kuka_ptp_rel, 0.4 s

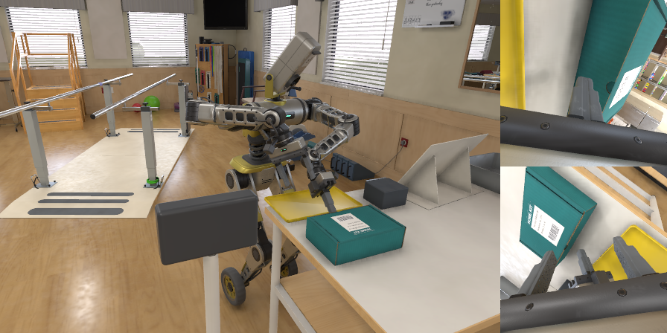R joints 118 56 -112 92 105 -66 -90, 541 -265 989, 37 24 -90, -75 -50 -44, 80. L joints 88 -8 -106 72 41 -64 -1, 570 -132 854, 75 -13 -65, 64 -11 76, 0. Torso joints 328. Base. Camera 1294 -926 1399, -79 50 -35, 53 85 1

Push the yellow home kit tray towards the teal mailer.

R: PTP_REL {A1 0.02, A2 -0.03, A3 0.02, A4 -0.10, A5 0.07, A6 -0.06, A7 -0.07}
L: PTP_REL {A1 2.99, A2 5.52, A3 3.68, A4 17.94, A5 11.10, A6 -10.57, A7 2.49}
